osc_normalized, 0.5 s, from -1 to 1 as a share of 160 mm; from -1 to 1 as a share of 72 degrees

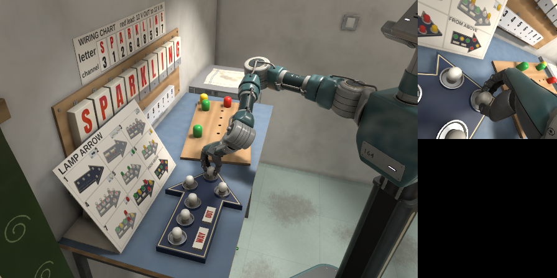R 450 -344 61, 1 0 -100, 27 -96 0, 23, tips 14 28 124, 24 67 126, 5 66 125, -10 43 56, -22 41 51. Base. Camera 840 417 758, -37 -75 -55, -90 43 3

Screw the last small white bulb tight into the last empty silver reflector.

[-0.009, -0.004, -0.001, -0.010, -0.001, 0.747, 0.27, -0.002, -0.035, 0.000, -0.006, 0.029, 0.000, 0.003, 0.043, -0.002, 0.001, -0.019, 0.049, 0.002, -0.010, 0.040, 0.000, 0.000, 0.000]
